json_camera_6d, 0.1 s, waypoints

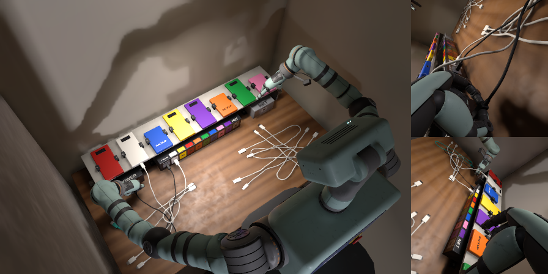R 250 -166 1337, -5 47 88, -94 27 -20, 61, tips 13 -11 103, 13 89 104, 5 37 62. L -281 214 1338, -9 35 93, -82 50 -27, 1, tips 14 -30 90, 17 -49 92, 6 -38 53. Base. Camera 2074, 2 -54 -84
{"right": {"position": [0.250, -0.166, 1.337], "rotation": [0.334, 0.839, -0.430, -0.941, 0.270, -0.203], "gripper": 0.061, "thumb": [0.013, -0.011, 0.103], "index": [0.013, 0.089, 0.104], "middle": [0.005, 0.037, 0.062]}, "left": {"position": [-0.281, 0.214, 1.338], "rotation": [0.562, 0.790, -0.243, -0.822, 0.501, -0.271], "gripper": 0.001, "thumb": [0.014, -0.030, 0.090], "index": [0.017, -0.049, 0.092], "middle": [0.006, -0.038, 0.053]}, "base": [0.000, 0.000, 0.000]}

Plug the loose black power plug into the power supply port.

{"right": {"position": [0.251, -0.166, 1.337], "rotation": [0.332, 0.839, -0.430, -0.942, 0.270, -0.200], "gripper": 0.060, "thumb": [0.013, -0.010, 0.103], "index": [0.014, 0.089, 0.104], "middle": [0.005, 0.037, 0.063]}, "left": {"position": [-0.285, 0.210, 1.340], "rotation": [0.559, 0.795, -0.234, -0.822, 0.497, -0.278], "gripper": 0.000, "thumb": [0.017, -0.039, 0.085], "index": [0.017, -0.039, 0.087], "middle": [0.006, -0.038, 0.052]}, "base": [0.000, 0.000, 0.000]}
